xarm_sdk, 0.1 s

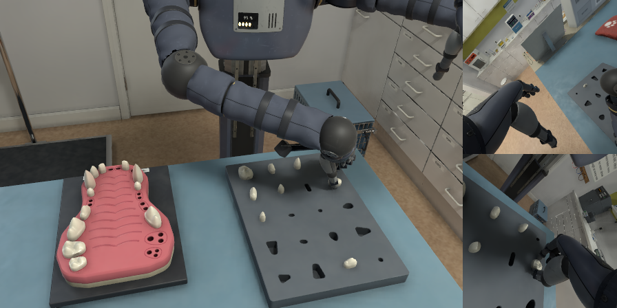R 443 143 41, 4 26 -97, -98 18 0, 8, tips 15 30 124, 15 63 126, 6 44 72, -10 40 64, -21 39 57. L 546 274 325, 0 0 -100, -100 0 0, 96, tips 15 12 123, 21 -106 124, 4 -106 125, -13 -107 122, -28 -104 102. Base. Camera 1133 -159 682, -77 8 -63, 8 100 2
right.set_servo_cartesian([443.2, 143.1, 41.3, 179.7, 15.0, -100.6])
right.set_gripper_position(75)
right.move_thumb(15.0, 29.9, 124.4)
right.move_index(15.4, 62.6, 125.5)
right.move_middle(6.5, 44.0, 71.5)
right.move_ring(-9.7, 39.9, 63.6)
right.move_little(-21.2, 39.3, 57.4)
left.set_servo_cartesian([545.6, 273.7, 324.5, 180.0, 0.0, -90.0])
left.set_gripper_position(850)
left.move_thumb(15.1, 12.0, 123.1)
left.move_index(21.1, -105.6, 124.2)
left.move_middle(4.0, -106.2, 125.3)
left.move_ring(-12.5, -106.9, 121.5)
left.move_little(-28.1, -104.4, 102.2)
base.move(0.0, 0.0, 0.0)

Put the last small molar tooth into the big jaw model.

right.set_servo_cartesian([443.2, 142.7, 40.8, 179.7, 15.0, -100.5])
right.set_gripper_position(0)
right.move_thumb(15.9, 38.6, 122.7)
right.move_index(16.8, 53.7, 123.5)
right.move_middle(6.5, 44.0, 68.6)
right.move_ring(-9.7, 39.9, 60.6)
right.move_little(-21.1, 39.3, 55.7)
left.set_servo_cartesian([545.9, 273.7, 324.4, 180.0, 0.0, -90.0])
base.move(0.1, 0.0, 0.0)
